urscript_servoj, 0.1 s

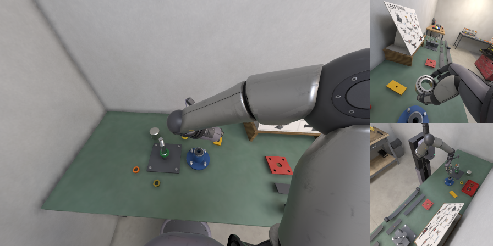R joints 146 5 45 116 111 86 14, 434 -82 247, 52 -14 -84, -24 -97 1, 29, tips 13 10 105, 13 65 105, 5 38 53, -8 36 47. Torso joints 836. Base. Head 4 49. Camera 129 5 646, 66 5 -75, 7 -100 0
servoj([2.5516, 0.0845, 0.7825, 2.0332, 1.9290, 1.4979, 0.2487])
rq_move(164)
set_thumb([0.013, 0.010, 0.105])
set_index([0.013, 0.065, 0.105])
set_middle([0.005, 0.038, 0.053])
set_ring([-0.008, 0.036, 0.047])
set_torso([0.836])
set_base([0.000, 0.000, 0.0000])
set_head([0.0750, 0.8487])

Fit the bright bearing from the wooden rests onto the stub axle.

servoj([2.4956, -0.0526, 0.8790, 1.8970, 2.0143, 1.5481, 0.2762])
rq_move(212)
set_thumb([0.013, 0.025, 0.103])
set_index([0.014, 0.051, 0.103])
set_ring([-0.008, 0.035, 0.047])
set_base([0.000, 0.000, -0.0001])
